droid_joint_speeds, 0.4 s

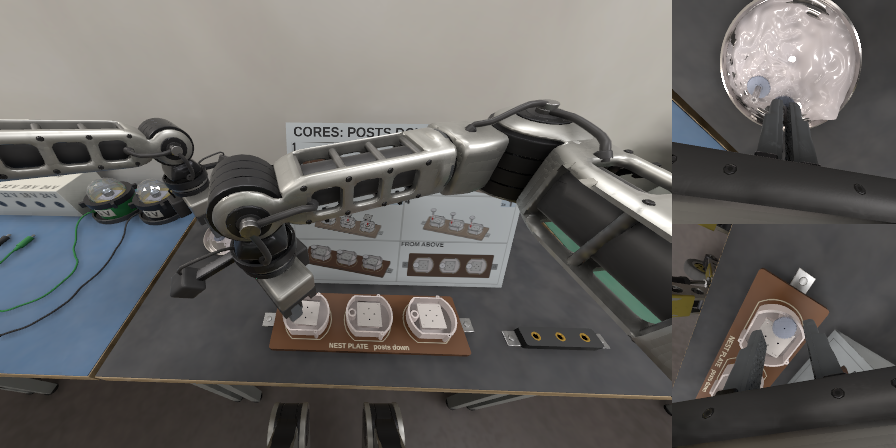R joints 90 0 -91 108 -91 89 -25, 279 79 878, 0 -1 -100, 73 68 0, 38. L joints 103 51 -116 97 -84 73 -4, 465 270 842, 0 -1 -100, -73 -68 0, 5. Torso joints 341. Base. Head 0 46. Camera 121 0 1215, 70 0 -72, 0 -100 0

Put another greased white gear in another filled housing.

[-0.24, 0.91, 0.31, 0.78, -0.30, -0.60, -0.15, 0.65, 0.02, 0.37, 0.32, 0.39, 0.50, -0.15, -0.04, 1.00, -0.001, 0.000, 0.000, 0.000, 0.00, 0.00]
